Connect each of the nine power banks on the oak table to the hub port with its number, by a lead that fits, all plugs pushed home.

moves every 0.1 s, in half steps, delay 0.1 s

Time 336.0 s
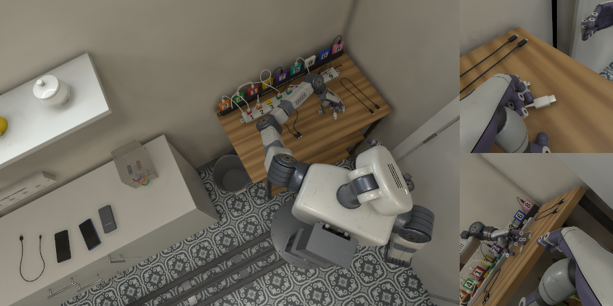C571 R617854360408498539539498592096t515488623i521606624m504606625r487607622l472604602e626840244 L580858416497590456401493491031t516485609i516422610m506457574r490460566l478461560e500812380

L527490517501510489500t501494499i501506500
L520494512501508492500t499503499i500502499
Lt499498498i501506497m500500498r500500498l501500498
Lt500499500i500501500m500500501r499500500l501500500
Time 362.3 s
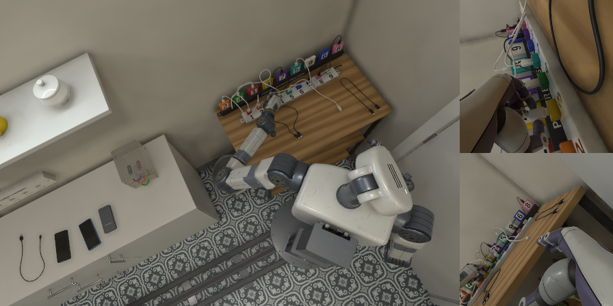C571 R617854360408498539539499592096t515488623i521606624m504606625r487607622l472604602e626840244 L500846436460549578413507451011t517471606i518435607m507455572r490460564l478461557e450820321

L501480502500506513500i500501500r500500501
L500488500l501500502
L500496500501502504500
hold
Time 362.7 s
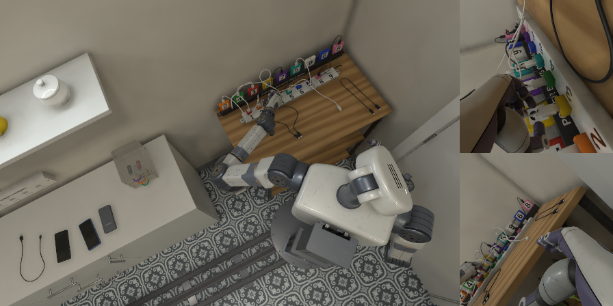C571 R617854360408498539539499592096t515488623i521606624m504606625r487607622l472604602e626840244 L500842436460546579411500454012t517472606i517434608m507456574r490460567l479461559e447815324

hold
hold
L501500502t500496500i500505500
L502500506
Lt500496500
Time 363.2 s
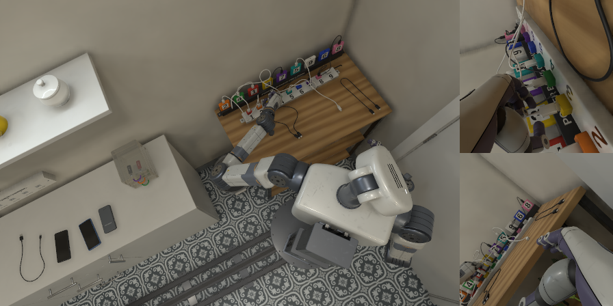C571 R617854360408498539539499592096t515488623i521606624m504606625r487607622l472604602e626840244 L500841437460545580411500455011t517472606i518435608m507456574r490460567l479461560e446815324

Lt500497500i500505500
Li500505500
Lt500502500i501505500
L500502500t500504500i501505500
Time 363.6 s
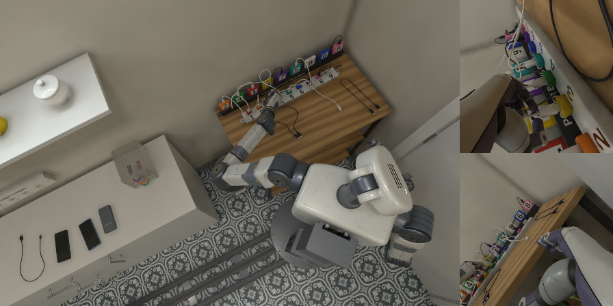C571 R617854360408498539539499592096t515488623i521606624m504606625r487607622l472604602e626840244 L500841437460545580411500455003t517467607i518442608m507456574r490460567l479461560e447815325

L500508500i501505500
L499512498t500501500i500501500
L497514500t501494498i501504497m500500499r500500498l500500499
L496516498t502487494i502509493m500500497r500500497l500500497
